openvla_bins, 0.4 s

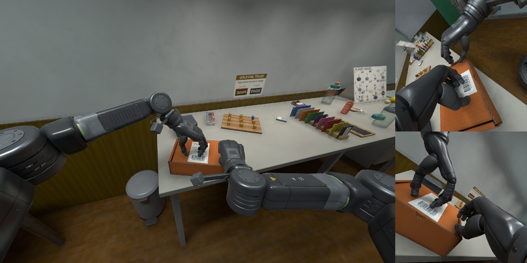R 91 91 493, 2 35 94, 3 -94 34, 15, tips 16 34 124, 21 63 125, 4 63 125, -12 64 122, -28 66 109. L -19 83 514, 2 83 56, -100 0 3, 35, tips 18 -22 125, 21 -73 125, 4 -73 125, -12 -73 122, -28 -75 110. Base. Camera 447, 0 -82 -57

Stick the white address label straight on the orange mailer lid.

129 128 128 128 128 128 79 128 126 129 128 128 128 128 128 128 128 128 128 128 128 128 131 108 155 128 128 128 97 126 128 128 128 128 128 128 128 128 128 128 128 128 128 128 128 128 128
